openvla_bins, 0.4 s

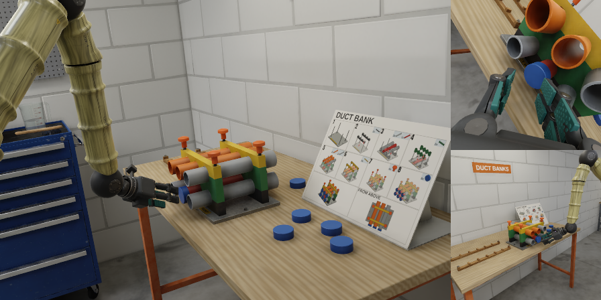R -180 146 1331, 60 26 76, 79 -31 -52, 47. Base. Camera 526, -10 -96 -25

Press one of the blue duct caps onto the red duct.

133 123 124 107 88 94 106 128 128 128
